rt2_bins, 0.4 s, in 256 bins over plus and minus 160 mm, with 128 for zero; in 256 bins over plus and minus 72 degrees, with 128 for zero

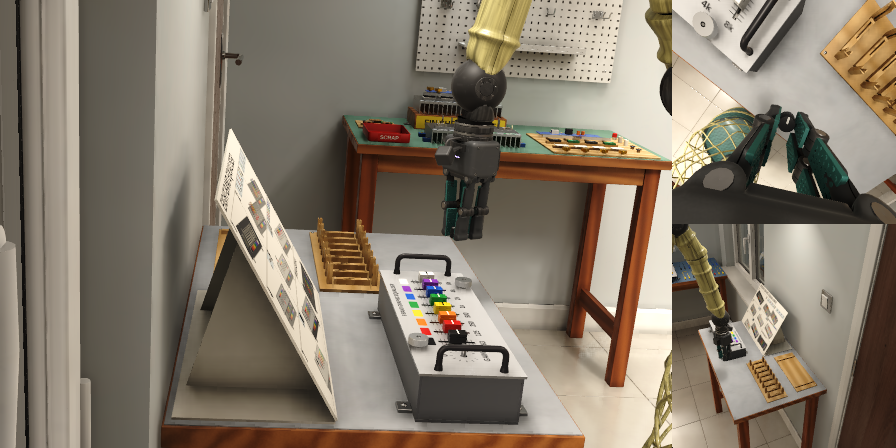R 385 -504 111, 1 0 -100, -48 -87 -1, 20. Camera 1751 52 517, -83 -48 -28, -52 85 7

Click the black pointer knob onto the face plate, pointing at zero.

0 200 163 139 132 126 117 254
